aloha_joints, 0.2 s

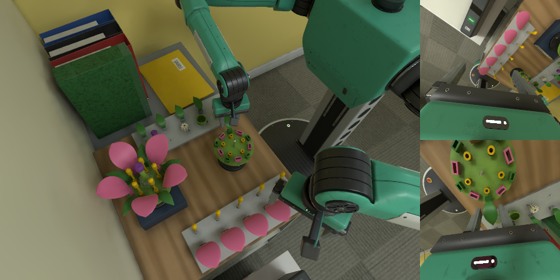R joints 95 29 -100 114 -89 83 12, 488 -71 932, -1 -2 -100, 95 -31 -1, 40. L joints 122 52 -104 96 -70 99 -112, 575 319 1158, 0 0 -100, 42 -91 0, 110. Torso joints 610. Base. Camera 799 349 1716, -24 -43 -87, -87 50 -1
[2.124, 0.915, -1.813, 1.684, -1.216, 1.731, -1.950, 1.00, 1.656, 0.514, -1.741, 1.986, -1.549, 1.444, 0.207, 0.36, 0.610, 0.000, 0.000, 0.000]

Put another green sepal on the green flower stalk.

[2.124, 0.915, -1.813, 1.686, -1.216, 1.730, -1.950, 1.00, 1.682, 0.522, -1.728, 1.992, -1.518, 1.459, 0.202, 0.36, 0.610, 0.000, 0.000, 0.000]
